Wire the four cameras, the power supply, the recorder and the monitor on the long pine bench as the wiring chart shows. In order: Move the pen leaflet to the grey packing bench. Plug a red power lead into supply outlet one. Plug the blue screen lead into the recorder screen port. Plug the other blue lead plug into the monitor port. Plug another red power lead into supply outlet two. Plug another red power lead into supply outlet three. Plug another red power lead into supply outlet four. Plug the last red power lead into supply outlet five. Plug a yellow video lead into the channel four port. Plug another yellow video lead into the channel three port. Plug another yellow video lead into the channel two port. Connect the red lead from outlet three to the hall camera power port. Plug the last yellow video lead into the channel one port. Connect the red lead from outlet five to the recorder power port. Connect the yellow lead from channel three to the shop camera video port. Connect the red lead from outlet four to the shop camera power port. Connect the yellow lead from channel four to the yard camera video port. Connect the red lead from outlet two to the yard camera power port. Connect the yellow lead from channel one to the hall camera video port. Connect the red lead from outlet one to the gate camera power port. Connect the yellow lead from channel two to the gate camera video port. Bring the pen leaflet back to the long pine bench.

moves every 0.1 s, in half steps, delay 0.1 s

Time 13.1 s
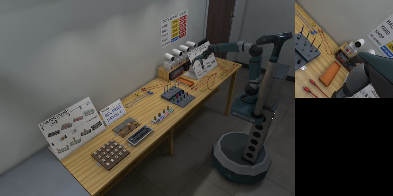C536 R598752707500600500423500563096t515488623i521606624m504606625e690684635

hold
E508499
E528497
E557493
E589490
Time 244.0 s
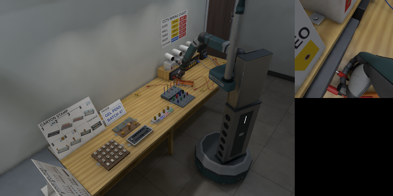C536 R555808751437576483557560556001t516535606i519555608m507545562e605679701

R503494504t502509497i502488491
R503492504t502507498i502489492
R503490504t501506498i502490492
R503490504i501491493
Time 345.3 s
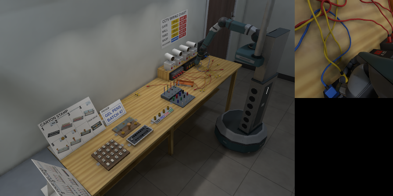C536 R620806824504570572445561444001t518535606i518556608m506544564e666674777

R489494511i504483489m500500499
R489494511
R489494511
R489492511
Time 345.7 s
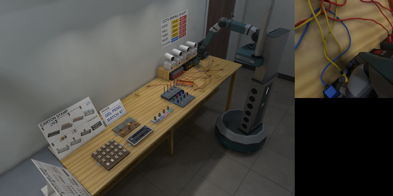C536 R620805824505570571445561444001t519535606i519556608m506545563e666674777

R489492511
R488492513
R486492513
R489492511
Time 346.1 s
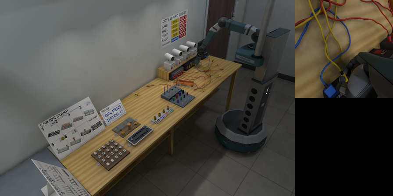C536 R619805825504570572445561444000t518535606i518557609m506545563e666674777

hold
hold
hold
R495494505
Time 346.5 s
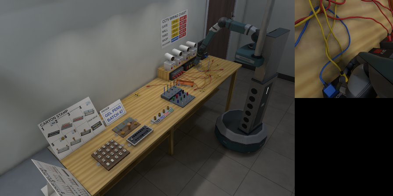C536 R619805825505570571445561444000t518535606i518557609m506545563e666674777

R498496504
R500496502
R500496500
R500496500i504482487
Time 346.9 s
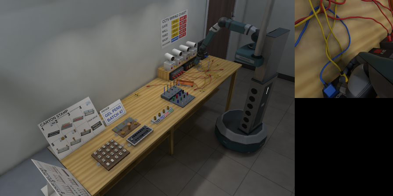C536 R619805825504570572445561444000t518535606i518557609m506545563e666674777

hold
R500496500
hold
R500500500
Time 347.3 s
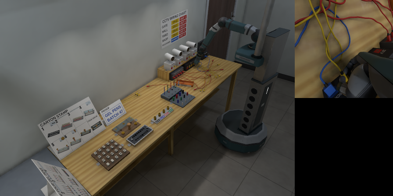C536 R619805825504570572444561444000t518536606i519557609m506545563e666674777

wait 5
Rt501514493i504482486
hold
Ri504483487
Rt501507497i502491494
Rt501500500i501500500
Rt500497500i500502500
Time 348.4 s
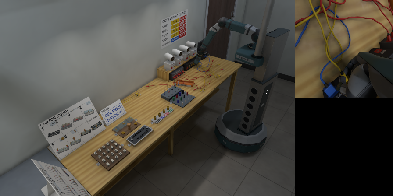C536 R619805825504570572444561444000t518535606i519557609m506545563e666674777

Rt500495501i499504500
Rt499490501i498512499m500499503
Rt499490501i498512498m500499507
Rt499496500i499507499m500499509
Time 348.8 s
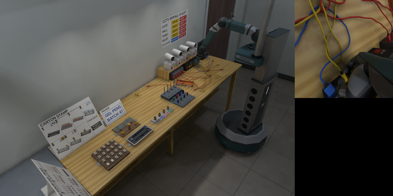C536 R619805825504569572444561444012t518528607i518565609m506544564e666674777

Ri500501499
Ri500498500m500500505
hold
R503492490
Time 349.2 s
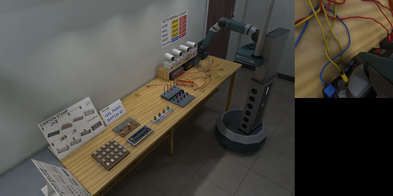C536 R619805825504569572444561444015t517526607i517568608m506543573e666674777

R509478477500498500500
R521464456498500500500
R537456438494506499500
R541464438486524500500
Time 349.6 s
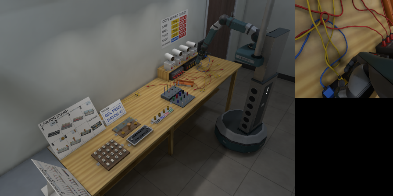C536 R622800818504570571444560443015t517526607i517568608m506543574e666667775

R534478452476548499500
R526490463472564499500
R522494466472570497500
R520496468474570495500
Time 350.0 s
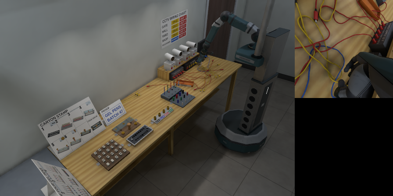C536 R631796807527581552425552458015t517526607i517568608m506543574e668658772

R520496468476572495500
R520498470479572493500
R520498470479572491500
R520498470481574490500
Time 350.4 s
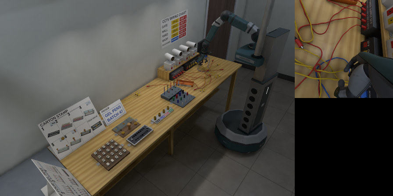C536 R636795799550585516414551493015t517526607i517568608m506543574e668657772

R520498470485574490500
R520498470487574488500
R520498470487572486500
R518498470490572485500
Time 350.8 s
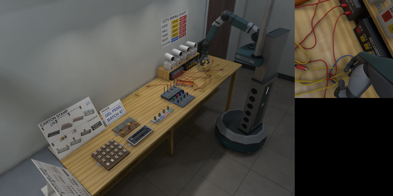C536 R641794791554581476426559533015t517526607i517568608m506543574e669657772

R520498468492574483500
R520498468494574481500
R520498468496572479500
R520498468498572480500
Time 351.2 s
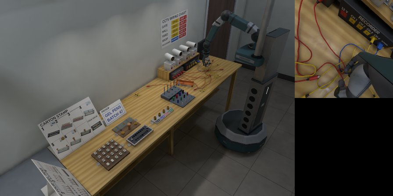C536 R644794783542572444462569561015t517526607i517568608m506543574e669657773

R520496466501572478500
R518496466501570474500
R518498466503570472500
R518498464507570471500
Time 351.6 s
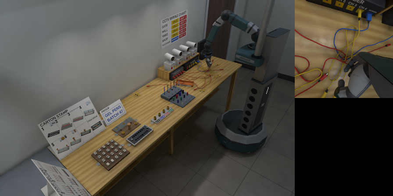C536 R648793775519567428511571569015t517526607i517568608m506543574e669656771

R519498462510568469500
R519498462512566467500
R519498462516564466500
R517496462518562464500
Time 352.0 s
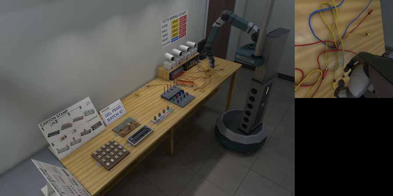C536 R651793767498572430560557557015t517526607i517568608m506543574e667655768

R517496462523560462500
R517498462526558463500
R517498462531556461500
R516498466530550463500
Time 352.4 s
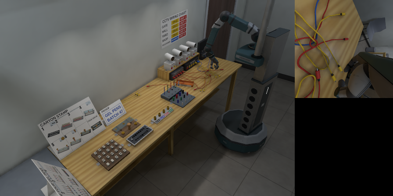C536 R655792759491585448592528529015t517526607i517568608m506543574e663655762

R514500469530542467500
R511500477525532475500
R508498487516520482500
R505500495507510491500
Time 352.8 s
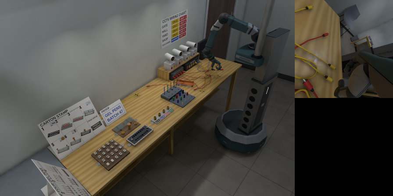C536 R658792753500595469600502503015t517526607i517568608m506543574e658658754

R502500498502504496500
R500500500
hold
hold
hold
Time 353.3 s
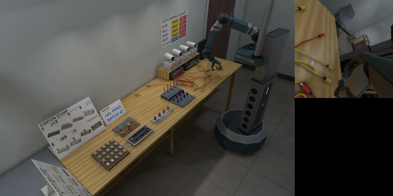C536 R658793753501595470600500502015t517526607i517568608m506543574e658658754

R502514498t500499500
R503534494500498500500t500502499i500497499m500500499
R503560490t501500500i500499500m500500501
R505576489500496500500t500502499i500497499m500500499
